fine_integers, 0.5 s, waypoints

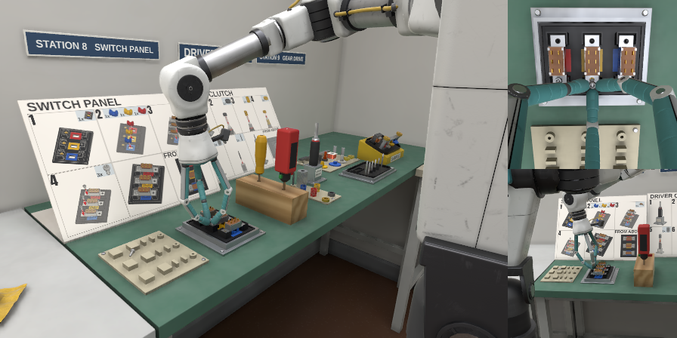R 482 -179 45, -5 -17 -98, -79 61 -7, 5, tips 0 -11 199, 9 6 199, -4 3 199. Camera 32 340 377, 52 -80 -30, -83 -55 4
48228,-17898,4527,13271,-27099,2043,486,0,-1064,19921,906,580,19931,-436,264,19863

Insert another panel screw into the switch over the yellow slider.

48129,-18240,4451,13681,-27892,103,156,0,-936,19932,695,309,19833,-475,216,19856
